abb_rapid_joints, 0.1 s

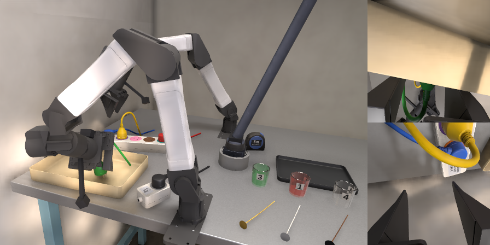R joints 35 34 65 54 97 23, 472 -22 112, 46 16 -88, -19 98 8, 75. L joints -13 12 121 53 34 -93, 352 246 35, 12 -83 -55, 98 19 -8, 62. Camera -68 803 424, 28 -90 -34, -95 -31 4
T_ROB_R: MoveAbsJ [34.6,33.8,64.7,53.6,97.5,22.9], vmax, fine, tool0;
T_ROB_R: g_MoveTo 74.8;
T_ROB_L: MoveAbsJ [-12.8,12.0,121.4,53.4,33.6,-92.9], vmax, fine, tool0;
T_ROB_L: g_MoveTo 61.9;

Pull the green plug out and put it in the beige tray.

T_ROB_R: MoveAbsJ [33.7,32.8,64.6,55.1,97.1,22.7], vmax, fine, tool0;
T_ROB_L: MoveAbsJ [-13.3,11.8,120.6,54.7,34.0,-93.5], vmax, fine, tool0;
